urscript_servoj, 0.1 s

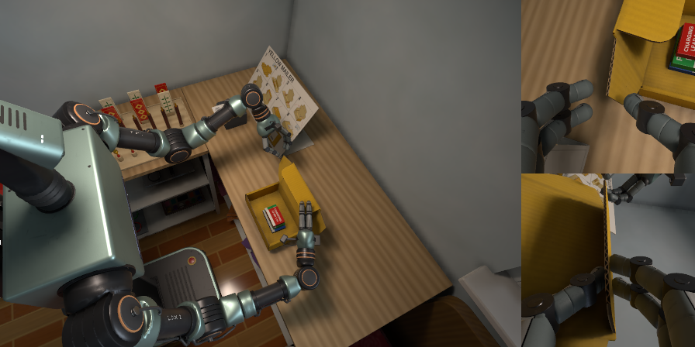R joints 18 5 68 102 -65 -106, 620 -71 196, 45 89 9, -19 0 98, 0, tips 0 -7 144, 12 7 146, -12 8 146. L joints 35 8 83 40 -97 21, 641 164 209, 30 -53 -79, -95 -26 -19, 26, tips 0 22 146, 12 -21 146, -12 -21 146. Torso joints 767. Base. Camera 290 -351 1082, 23 45 -86, 91 -40 4
servoj([0.3211, 0.0887, 1.1900, 1.7856, -1.1411, -1.8519]) # right
rq_move(255) # right
set_thumb([0.000, -0.007, 0.144]) # right
set_index([0.012, 0.007, 0.146]) # right
set_middle([-0.012, 0.008, 0.146]) # right
servoj([0.6086, 0.1338, 1.4514, 0.6993, -1.6852, 0.3650]) # left
rq_move(202) # left
set_thumb([0.000, 0.022, 0.146]) # left
set_index([0.012, -0.021, 0.146]) # left
set_middle([-0.012, -0.021, 0.146]) # left
set_torso([0.767])
set_base([0.000, 0.000, 0.0000])

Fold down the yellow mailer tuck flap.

servoj([0.3302, 0.0888, 1.1476, 1.8123, -1.1545, -1.9165]) # right
set_thumb([0.000, 0.009, 0.135]) # right
set_index([0.012, -0.007, 0.139]) # right
set_middle([-0.012, -0.011, 0.137]) # right
servoj([0.6095, 0.1332, 1.4507, 0.6987, -1.6858, 0.3651]) # left
set_thumb([0.000, 0.023, 0.145]) # left
set_middle([-0.012, -0.021, 0.147]) # left
set_base([0.000, 0.000, -0.0001])
